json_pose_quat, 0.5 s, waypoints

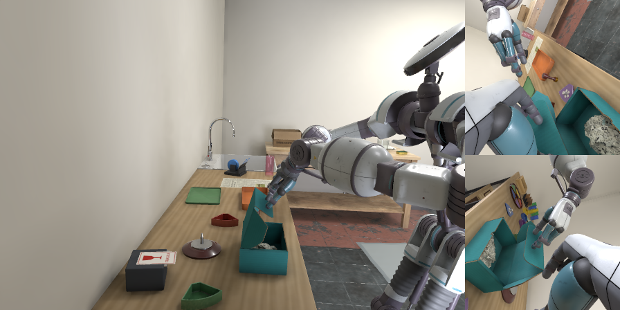R 580 -99 250, 71 -1 -71, 27 93 25, 39, tips 21 18 154, 22 99 155, 8 55 93. L 643 103 218, 53 -7 -84, 12 99 0, 36, tips 22 -20 153, 21 -97 154, 9 -55 93. Base. Camera 829 1201 598, -5 -98 -20, -100 4 3
{"right": {"position": [0.580, -0.099, 0.250], "rotation": [0.378, 0.175, 0.907, 0.065], "gripper": 0.039, "thumb": [0.021, 0.018, 0.154], "index": [0.022, 0.099, 0.155], "middle": [0.008, 0.055, 0.093]}, "left": {"position": [0.643, 0.103, 0.218], "rotation": [0.280, 0.059, 0.958, -0.018], "gripper": 0.036, "thumb": [0.022, -0.020, 0.153], "index": [0.021, -0.097, 0.154], "middle": [0.009, -0.055, 0.093]}, "base": [0.000, 0.000, 0.000]}

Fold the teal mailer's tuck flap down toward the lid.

{"right": {"position": [0.639, -0.096, 0.273], "rotation": [0.209, 0.226, 0.945, 0.115], "thumb": [0.021, 0.017, 0.154], "middle": [0.008, 0.054, 0.093]}, "left": {"position": [0.640, 0.105, 0.245], "rotation": [0.190, 0.061, 0.980, -0.013], "gripper": 0.037, "thumb": [0.021, -0.019, 0.154]}}
